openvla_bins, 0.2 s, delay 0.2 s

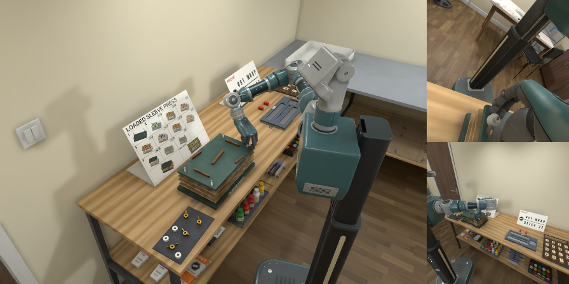R 162 10 1499, 1 78 62, 65 47 -60, 16, tips 15 30 124, 24 61 125, 6 61 125, -10 42 56, -22 42 51. Base. Camera 1062, 0 -79 -61

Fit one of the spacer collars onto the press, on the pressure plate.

127 121 121 128 128 128 73 128 125 128 128 132 128 128 132 128 128 127 130 128 127 130 128 128 128
